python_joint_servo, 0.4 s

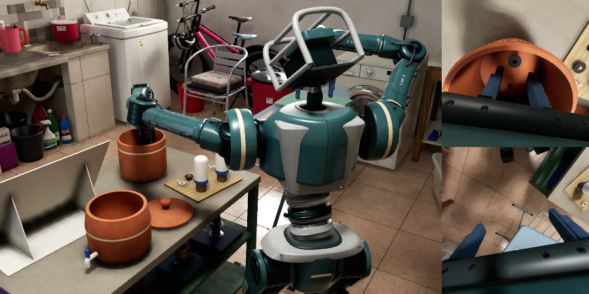R joints 135 37 -96 110 -49 98 -106, 332 -119 360, 0 0 -100, 0 100 0, 110. L joints 105 59 -114 64 -75 80 -41, 537 473 132, 7 -7 -100, -69 -72 0, 40. Torso joints 414. Base. Camera -1153 465 865, 90 -15 -41, -16 -99 0
right.servo_j([2.363, 0.642, -1.678, 1.911, -0.849, 1.708, -1.855])
right.gripper.move(0.110)
left.servo_j([1.830, 1.024, -1.981, 1.119, -1.303, 1.390, -0.715])
left.gripper.move(0.040)
torso.move(0.414)
base.move(0.000, 0.000, 0.000)

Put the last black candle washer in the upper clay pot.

right.servo_j([2.362, 0.643, -1.679, 1.913, -0.851, 1.706, -1.855])
left.servo_j([2.028, 1.070, -1.983, 1.359, -1.331, 1.563, -0.545])
left.gripper.move(0.043)
